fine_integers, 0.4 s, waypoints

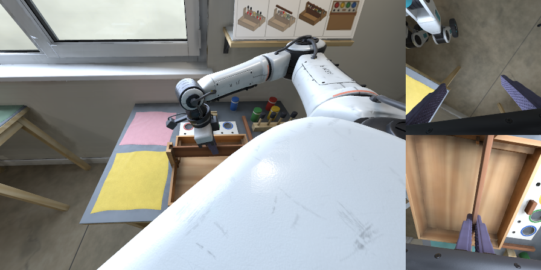R 313 -281 114, -20 -23 -95, 76 -65 0, 7. L 341 371 262, 0 0 -100, 0 100 0, 128. Base. Head -42 50. Camera 127 -52 551, 48 -43 -77, -67 -74 0
31271,-28069,11405,27047,12553,-4222,716,34074,37129,26189,-6,31415,1,12800,0,0,0,-7331,8742

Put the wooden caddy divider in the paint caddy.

30765,-27661,10743,27057,12553,-4227,57,34073,37135,26188,-6,31414,1,12800,13,7,3,-7326,8741
